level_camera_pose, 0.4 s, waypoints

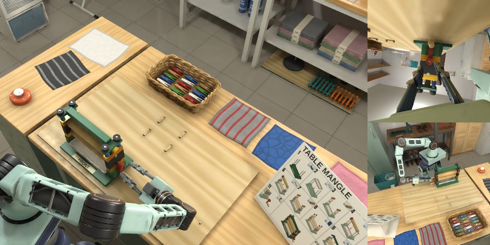R -156 1142 661, -67 25 70, -59 38 -71, 36. Base. Camera 1253, 3 79 61, 100 -3 0
R461786415433525570441538429036 B500500500

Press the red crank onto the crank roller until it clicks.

R466776411433525570441538429036
